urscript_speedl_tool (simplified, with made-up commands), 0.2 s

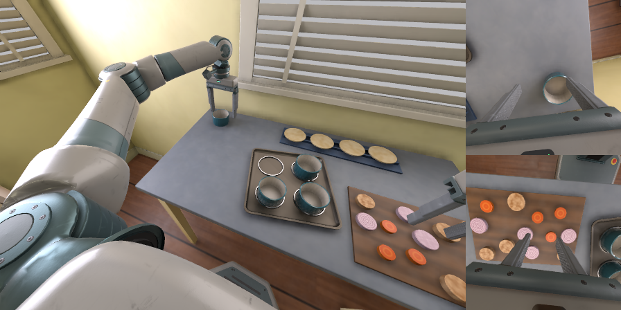R 484 394 130, 0 100 0, -89 0 45, 62. L -46 408 663, 0 100 -1, -89 0 45, 109. Base. Camera 503, 0 73 68, 100 0 0

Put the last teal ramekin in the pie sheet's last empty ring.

right: speedl(in_tool([0.000, 0.002, -0.001, 0.00, 0.00, 0.00]), a=5)
right: rq_move(132)
left: speedl(in_tool([-0.083, 0.099, 0.033, 0.00, 0.00, 0.00]), a=5)
left: rq_move(39)
set_base([0.000, 0.000, 0.00])
